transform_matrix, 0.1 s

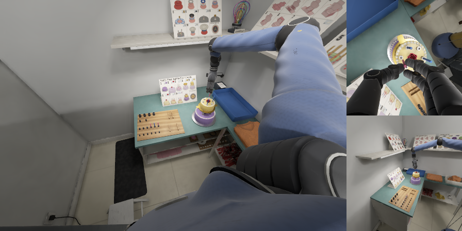R 727 -738 311, -14 5 -99, -62 78 12, 0, tips 0 -10 176, 15 11 178, -15 8 177. Base. Camera 127 -49 910, 60 -32 -73, -48 -88 0
matrix: -0.772 -0.619 -0.142 0.727 -0.630 0.775 0.045 -0.738 0.082 0.124 -0.989 0.311; gripper: 0.000; thumb: 0.000 -0.010 0.176; index: 0.015 0.011 0.178; middle: -0.015 0.008 0.177
base: 0.000 0.000 0.000

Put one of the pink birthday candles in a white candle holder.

matrix: -0.771 -0.620 -0.142 0.727 -0.630 0.775 0.037 -0.742 0.087 0.118 -0.989 0.300; thumb: 0.000 -0.007 0.175; index: 0.015 0.007 0.177; middle: -0.015 0.009 0.177
